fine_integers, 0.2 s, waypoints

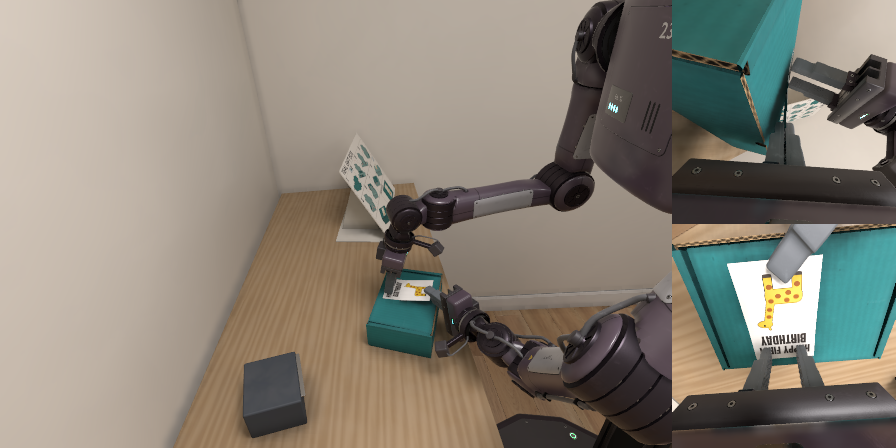R 479 -150 907, 17 -3 -98, 18 98 0, 30. L 384 -123 906, 56 -82 -12, 17 -3 98, 0. Base. Camera 435 541 1494, 20 -84 -50, -98 -17 -11
47866,-14988,90686,2682,29554,-210,3023,38379,-12269,90570,15951,6075,3582,17,0,0,0

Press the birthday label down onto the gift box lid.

47821,-15008,90244,2684,29535,-201,3023,38355,-12272,90564,15955,6079,3578,29,-7,-5,1
